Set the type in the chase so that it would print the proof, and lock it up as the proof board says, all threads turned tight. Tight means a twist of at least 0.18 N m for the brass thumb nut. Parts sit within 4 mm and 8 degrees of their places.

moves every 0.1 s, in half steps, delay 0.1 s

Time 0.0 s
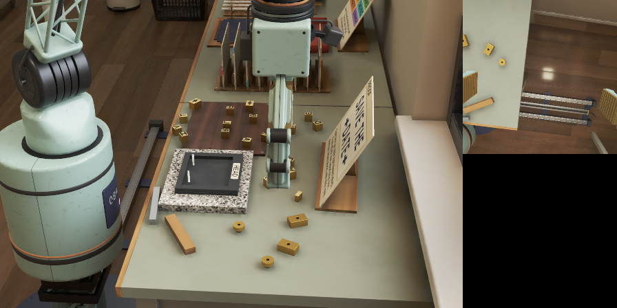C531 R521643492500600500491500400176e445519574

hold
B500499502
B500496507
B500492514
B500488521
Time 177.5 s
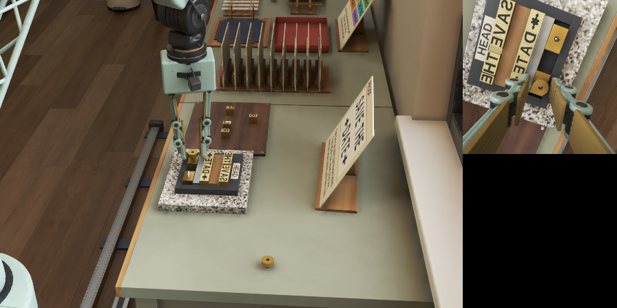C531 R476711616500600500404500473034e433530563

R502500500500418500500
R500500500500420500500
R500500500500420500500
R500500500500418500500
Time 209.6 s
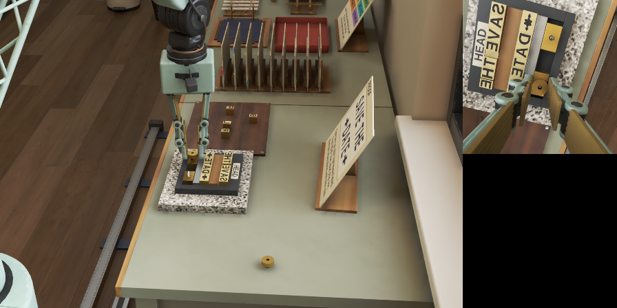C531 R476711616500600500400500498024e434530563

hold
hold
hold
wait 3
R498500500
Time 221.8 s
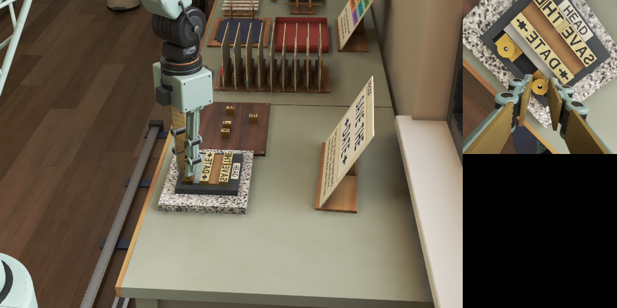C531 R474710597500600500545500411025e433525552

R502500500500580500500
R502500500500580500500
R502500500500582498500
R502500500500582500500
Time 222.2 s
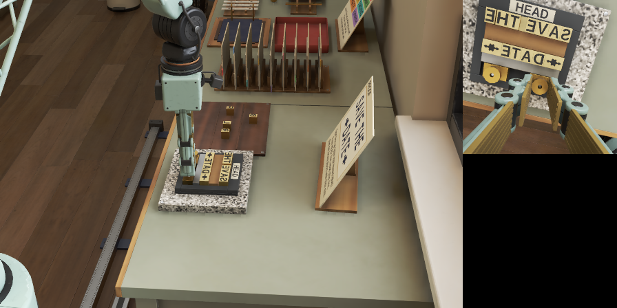C531 R474710598500600500477500403025e433525552

R502500498502580500500
R502500498500580500500
R502500498498582498500
R500500500498582498500
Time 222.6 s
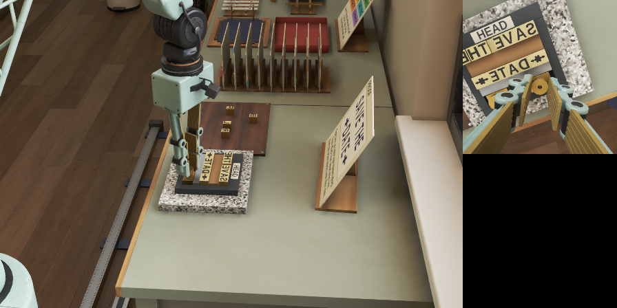C531 R474710598500600500430500428025e433525552

R500500500500580500500
R500500500502580500500
R502500498502580500500
R502500498500582500500
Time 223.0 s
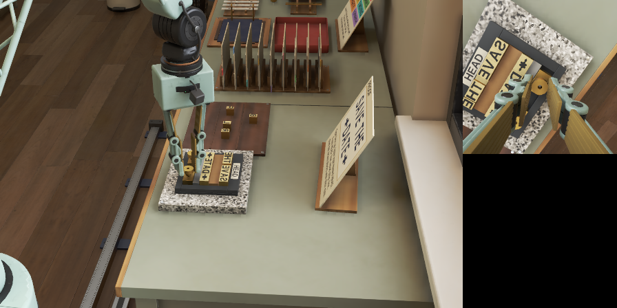C531 R474710597500600501401500489025e433525552

R502500500498578500500
R500500500498556500500
R500500500500532500510
R500500500502514500508
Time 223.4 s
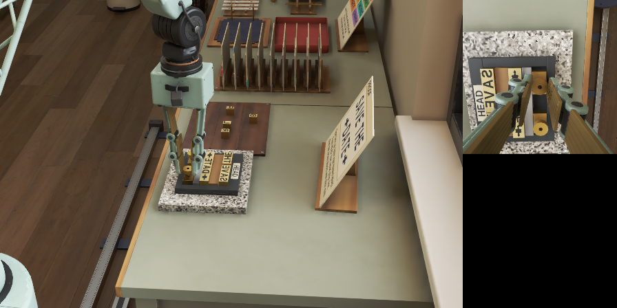C531 R474710597500600500405500530025e433525552

hold
R500500500500500500500
R500500500500496500500
R502500500500468500500
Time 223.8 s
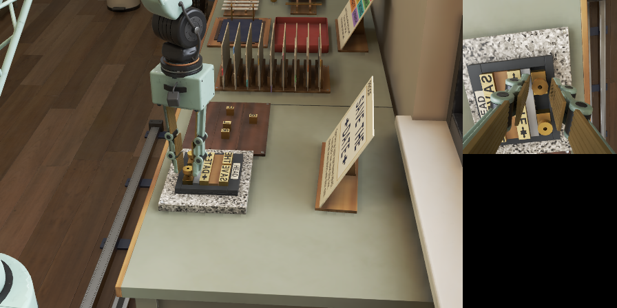C531 R474710597500600500406500533033e433525552

R500500500500438500500
R500500500500422500500
R500500500500418498500
R500500500500418498500
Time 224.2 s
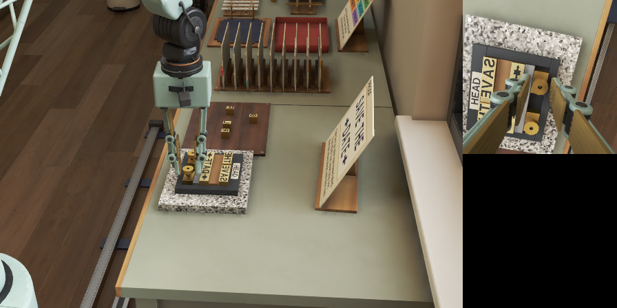C531 R474710597500600500401500488033e433525552

R500500500500420500500
R500500500500420500500
R500500500500418500500
R500500500500418500500
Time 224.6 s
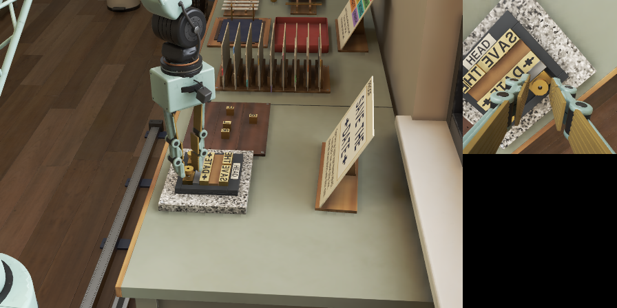C531 R474710597500600500432500427033e433525552

R500500500500420500500
R500500500500420500500
R500500500498420500500
R500500500498418500500
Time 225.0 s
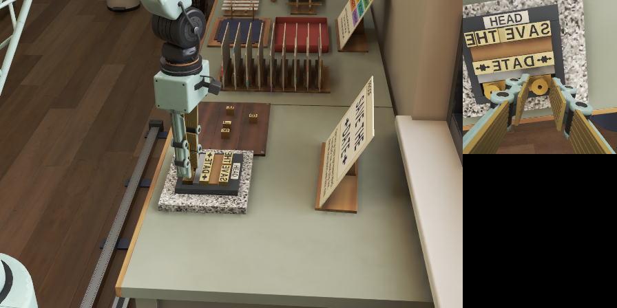C531 R474710597500600500479500402033e433525552

R500500500500418500500
R500500500500420500500
R500500500500420500500
R500500500500420500500
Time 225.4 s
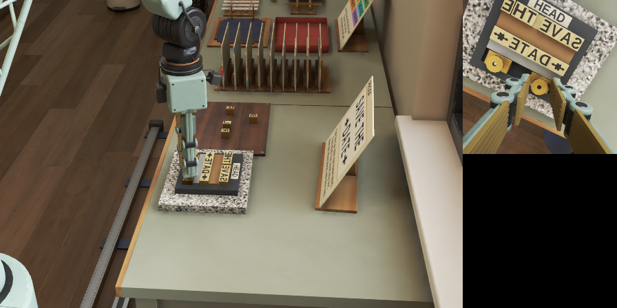C531 R474710597500600500547500412033e433525552

R500500500500418500500
R500500500500418500500
R500500500500420500500
R500500500500420500500
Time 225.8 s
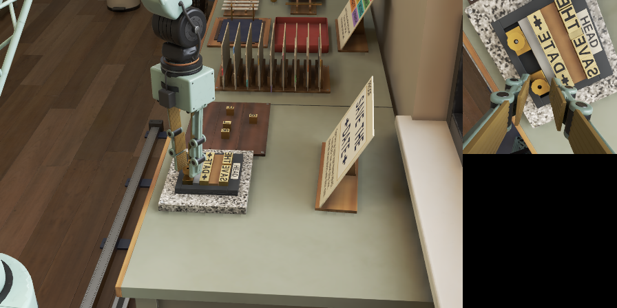C531 R474710597500600500586500449033e433525552

R500500500500420500500
R500500500500420500500
R500500500500420500500
R500500500500418500500
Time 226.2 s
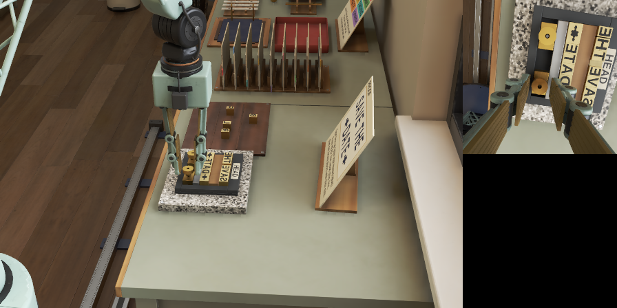C531 R474710597500600500600500507033e433525552

R500500500500418500500
R500500500500420500500
R500500500500420500500
R500500500500418500500
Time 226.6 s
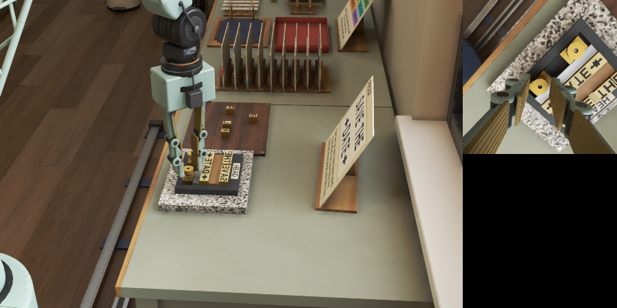C531 R474710597500600500572500570033e433525552

R500500500500420500500
R500500500500420500500
R500500500500418500500
R500500500500418500500
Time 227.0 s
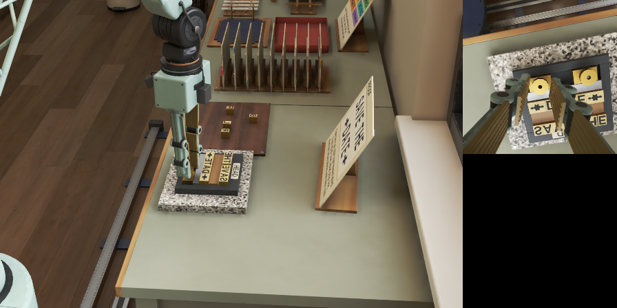C531 R474710597500600500526500597033e433525552

R500500500500420500500
R500500500500422500500
R500500500500440500500
R500500500500466500500
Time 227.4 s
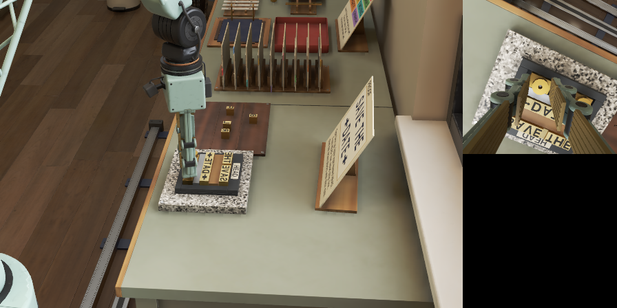C531 R474710597500600500467500594033e433525552

R500500500500486500500
hold
hold
R500500500500502500485
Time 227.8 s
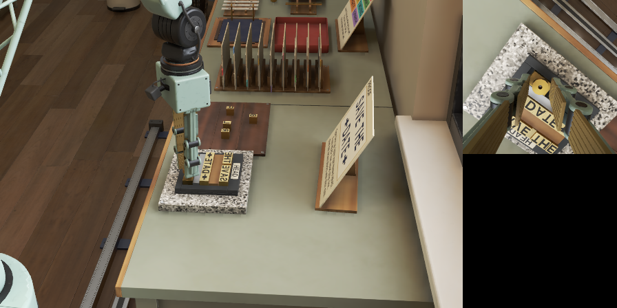C531 R474710597500600500457500590033e433525552

hold
hold
hold
hold
R500500500500500500492
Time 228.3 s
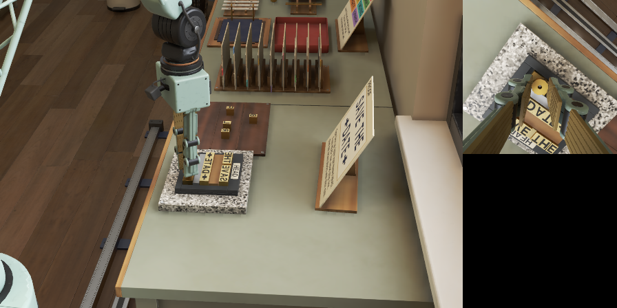C531 R474710598500600500458500591025e433525552

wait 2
R502500498500534500500
R502500498500568500500
R502500500500580500500
R500500500500582500500
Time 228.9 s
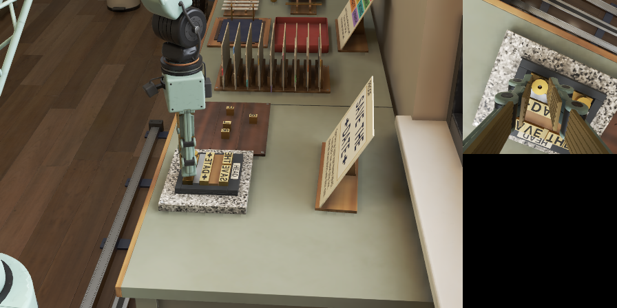C531 R474710598500600500497500600025e433525552

R502500500500582500500
R502500498500582500500
R502500498500582500500
R502500498500582498500
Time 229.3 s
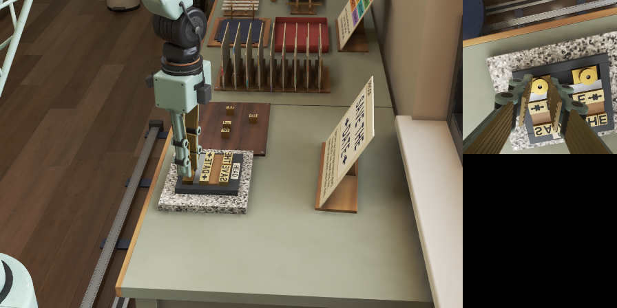C531 R474710597500600500562500578025e433525552

R502500500500582498500
R500500500500582500500
R500500500500582500500
R502500500500580500500
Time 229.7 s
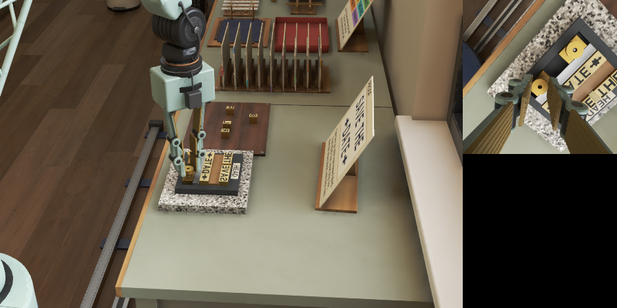C531 R474710597500600500594500535025e433525552

R502500500500580500500
R502500500500582500500
R500500500500582500500
R502500500500580500500
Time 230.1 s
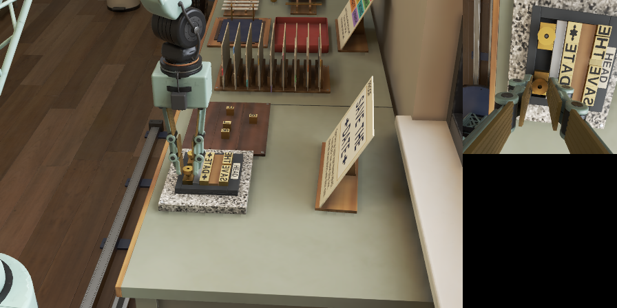C531 R474710597500600500594500467025e433525552

R502500500500580500500
R502500500500582500500
R502500500500582500500
R502500500500580500500
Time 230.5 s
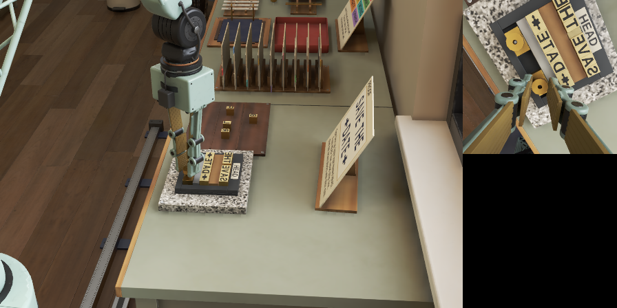C531 R474711597500600500564500423025e433525552

R502500500500580500500
R502500500500582500500
R502500500500582500500
R502500500500580500500
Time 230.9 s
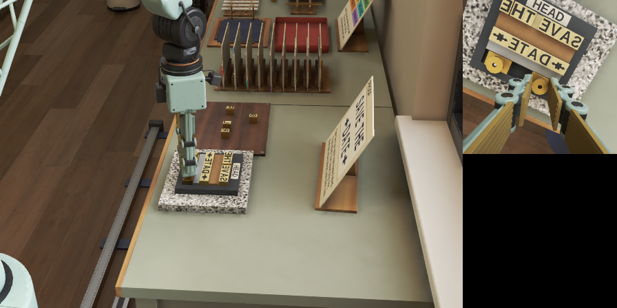C531 R474711598500600500508500400025e433525552

R502500498500580498500
R502500498500582498500
R502500498500582500500
R502500500500580500500
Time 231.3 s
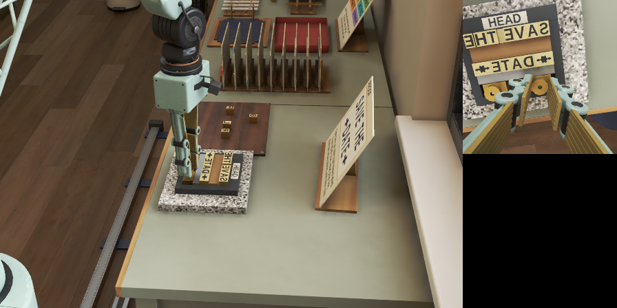C531 R474711597500600500442500419025e433525552

R500500500500580500500
R500500500500582500500
R500500500500582500500
R500500500500582500500
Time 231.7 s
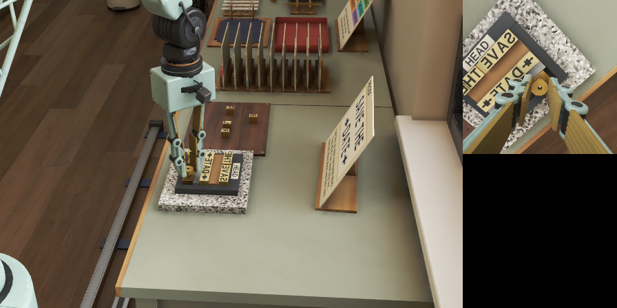C531 R474711597500600500408500460024e433525552

R500500500500580500500
R500500500500580500500
R500500500500578500500
R500500502500558500500
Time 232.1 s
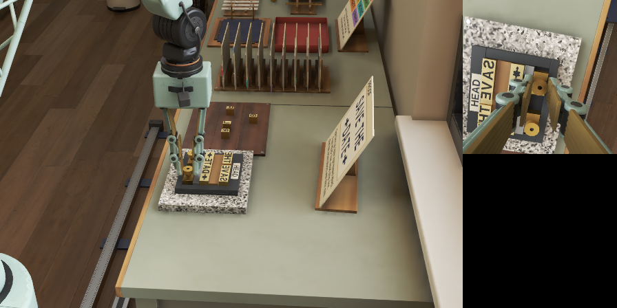C531 R474711597500600500402500520023e433525552

R502500502500532500510
R502500502500512498500
hold
R500500500502500500500
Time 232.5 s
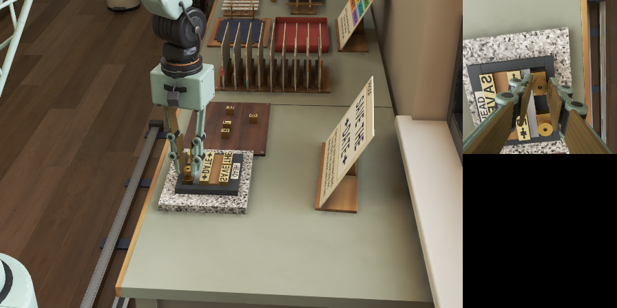C531 R474711598500600500406500534034e433525552

R500500498502496500500
R500498500500468500500
R500500500500436500500
R500500500500422500500
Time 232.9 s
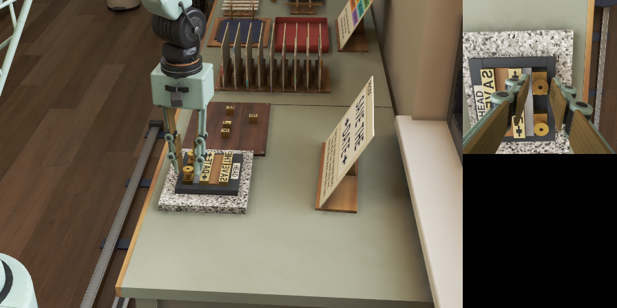C531 R474710597500600500401500511034e433525552

R500500500500418500500
R500500500500418500500
R500500500500420500500
R500500500500420500500
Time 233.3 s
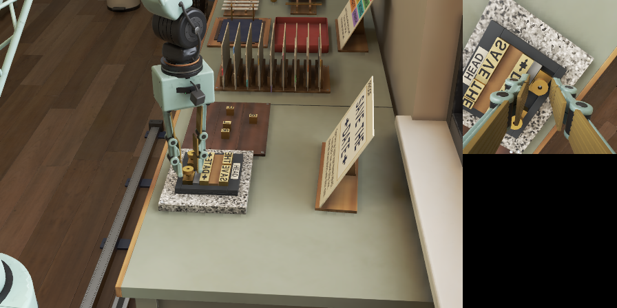C531 R474710597500600500417500445034e433525552

R500500500500418500500
R500500500500418500500
R500500500500420500500
R500500500500420498500
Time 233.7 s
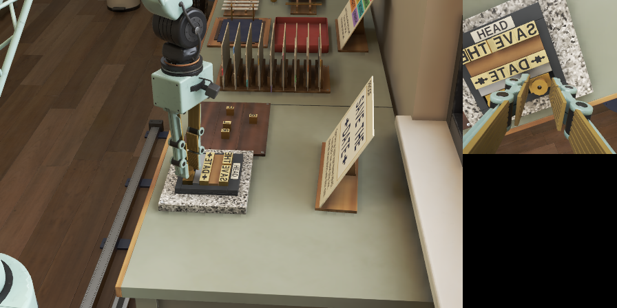C531 R474711597500600500464500407034e433525552

R500500500500418498500
R500500500500418500500
R500500500500420500500
R500500500500420500500
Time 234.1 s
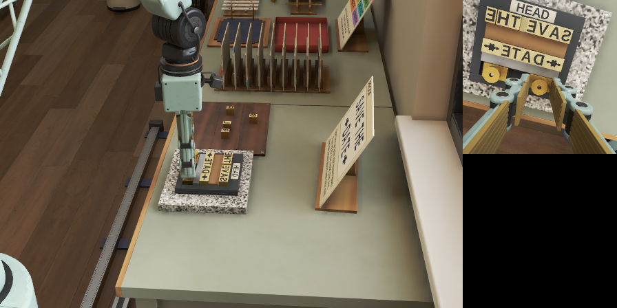C531 R474711597500600500525500403034e433525552

R500500500500420500500
R500500500498420500500
R500500500500420500500
R500500500500418500500
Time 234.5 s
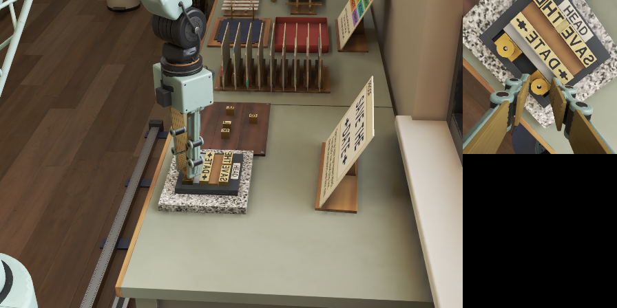C531 R474711597500600500576500435034e433525552

R500500500500418500500
R500500502500418500500
R502500500500420500500
R500500500500420500500
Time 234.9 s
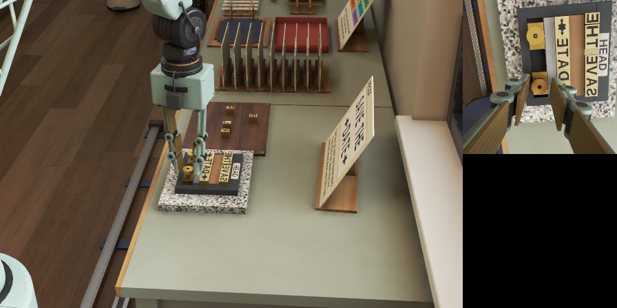C531 R474711597500600500599500484034e433525552

R500500500500420500500
R500500500500420498500
R500500500500418500500
R498500500500418500500
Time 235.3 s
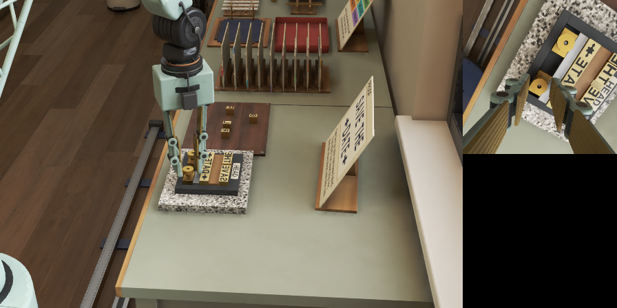C531 R474710597500600500589500545034e433525552

R500500500500420500500
R500500500500420500500
R502500500500420500500
R500500500500420500500
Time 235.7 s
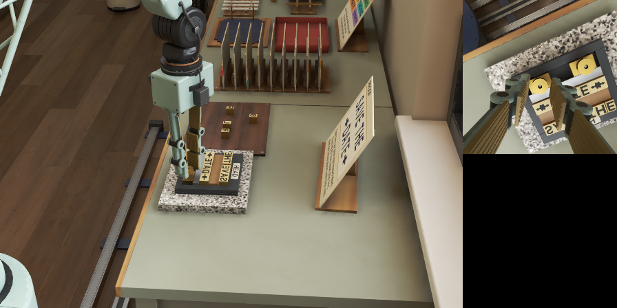C531 R474711597500600500540500591034e433525552

R500500500500418500500
R500500500500418500500
R500500500500420500500
R500500500500422500500
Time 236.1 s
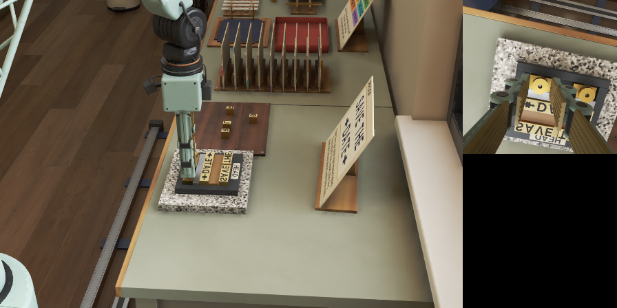C531 R474711597500600500487500599034e433525552

R500500500500440500500
R500500500500466500500
R500500500500486500500
R500500500
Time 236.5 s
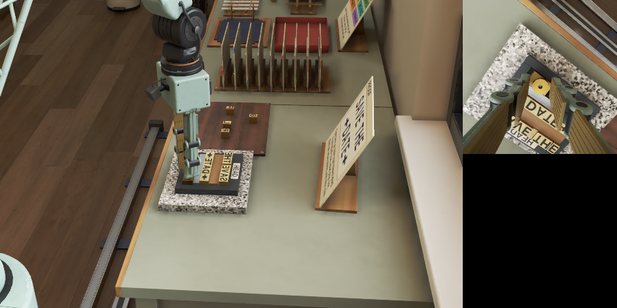C531 R474711597500600500458500591034e433525552

hold
R500500500500500500485
R500500500
hold
hold
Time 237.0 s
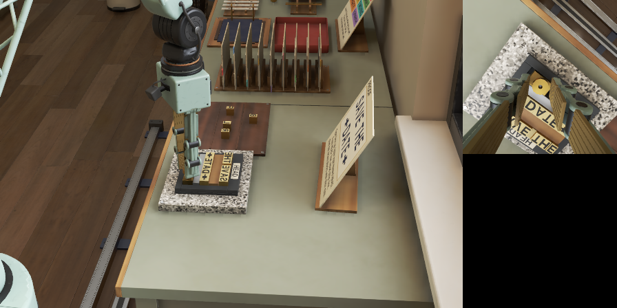C531 R474711597500600500457500590026e433525552

hold
hold
R500500498500500500494
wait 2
R500500498500536500500
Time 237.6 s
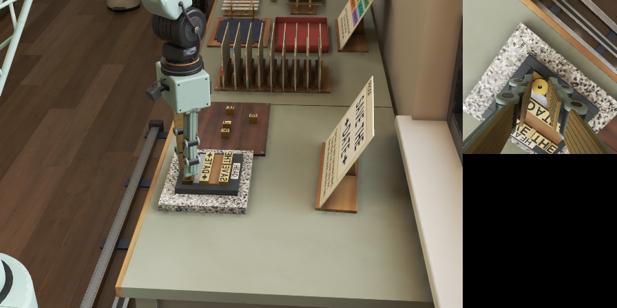C531 R474711598500600500457500590023e433525552

R500500498500570500500
R500500498500582500500
R500500498500582500500
R500500498500582500500
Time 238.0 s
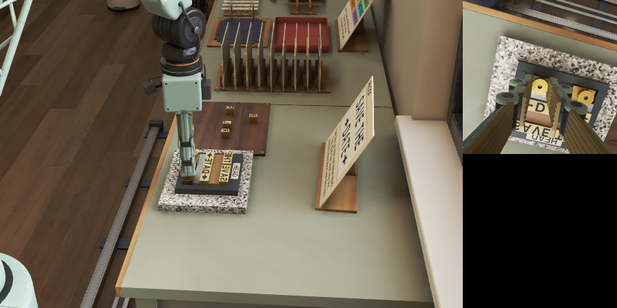C531 R474711597500600500520500598023e433525552

R500500498500582500500
R500500498500582500500
R500500500500582500500
R502500500500582500500
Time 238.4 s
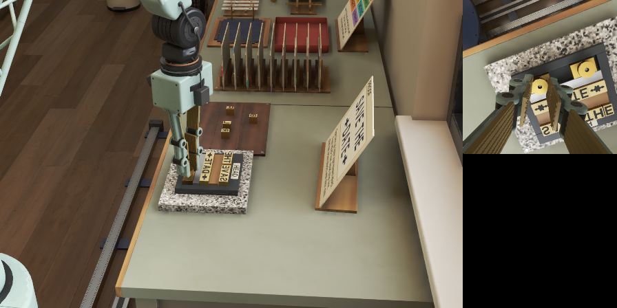C531 R474711597500600500573500568023e433525552

R502500500500582500500
R502500500500582500500
R500500500500582500500
R502500500500582500500
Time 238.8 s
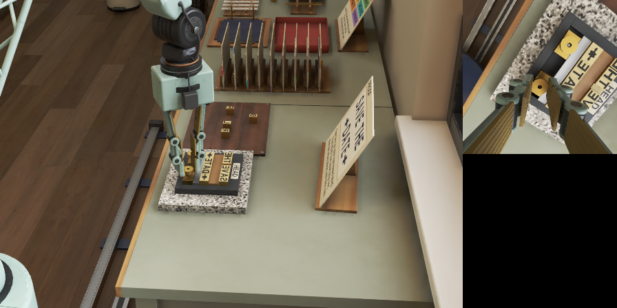C531 R474711597500600500598500521023e433525552

R502500500500582500500
R502500500500580500500
R502500500500580500500
R502500500500582500500
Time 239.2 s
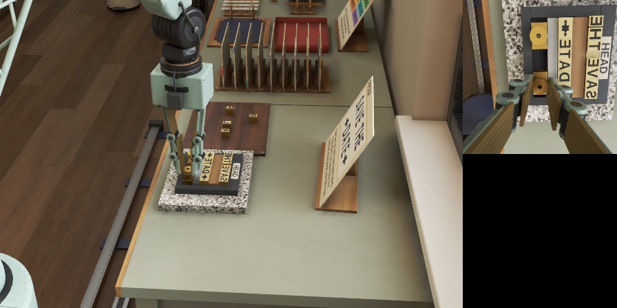C531 R474711597500600500592500460023e433525552

R502500500500582500500
R502500500500580500500
R502500500500582500500
R502500500500582500500
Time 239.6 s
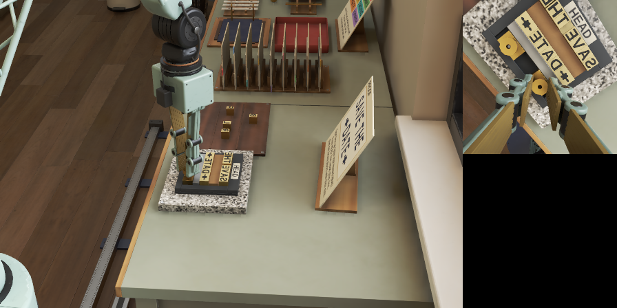C531 R474711597500600500551500414023e433525552

R502500500500580500500
R502500498500580500500
R502500498500582500500
R502500498500582500500
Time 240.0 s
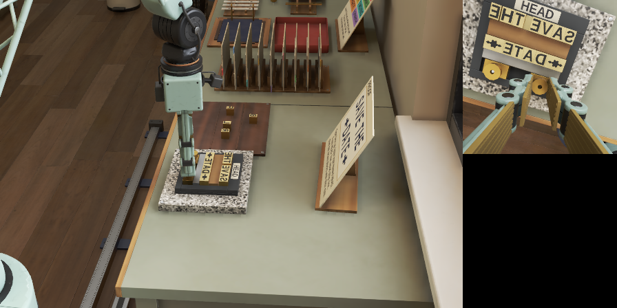C531 R474711598500600500492500400023e433525552

R502500498500582500500
R502500498500582498500
R502500498500580498500
R502500498500580500500
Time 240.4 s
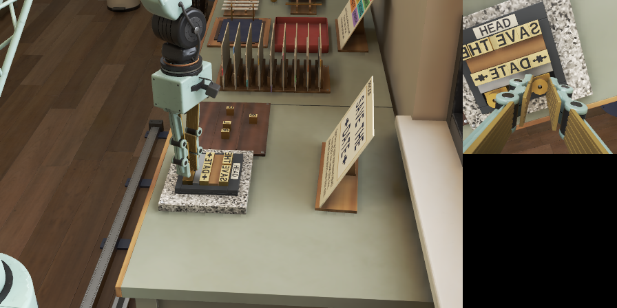C531 R474711598501600500436500423023e433525552

R502500498500580502500
R502500498500582500500
R502500498498582498500
R502500498498582498500
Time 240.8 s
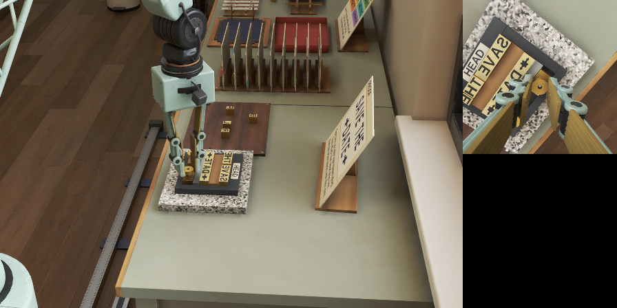C531 R474711598500600500403500475023e433525552

R502500498500580500500
R502500498500578500500
R502500498500558500500
R502500498500532500510
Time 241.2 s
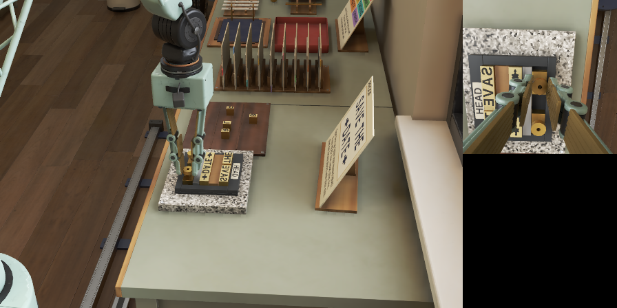C531 R474711597500600500404500529023e433525552

R502500498500512500500
hold
hold
R500500500500496500500
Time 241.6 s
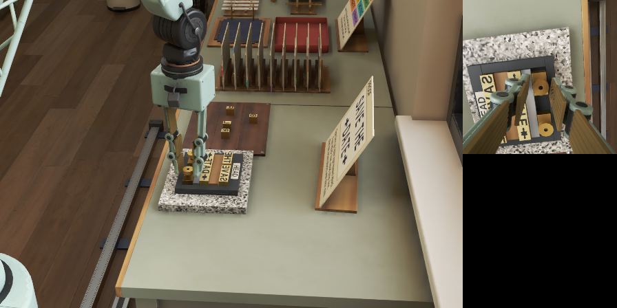C531 R474711597500600500406500534034e433525552

R500500502500470500500
R500500500500438498500
R500500500500420498500
R498500500500418500500
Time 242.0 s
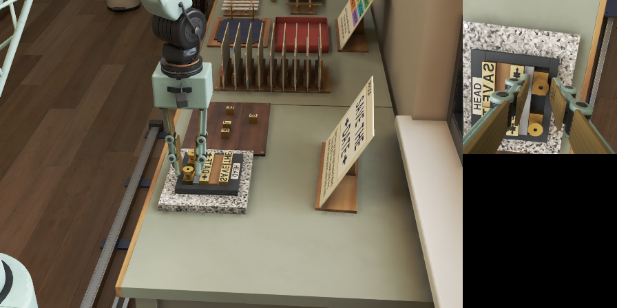C531 R474711597501600500401501488034e433525552

R500500500498418500500
R500500500500420500500
R500500500500420500500
R500500500500418500500
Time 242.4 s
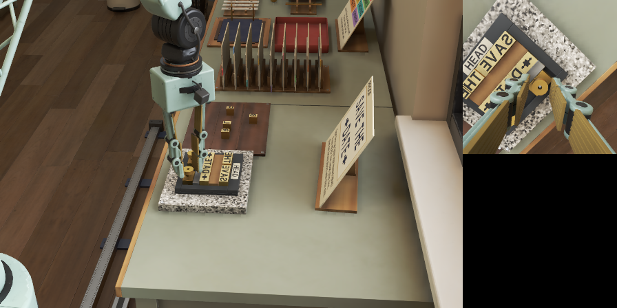C531 R474711597500600500421500438034e433525552

R500500500500418500500
R500500500500420500500
R500500500500420500500
R500500500500420500500
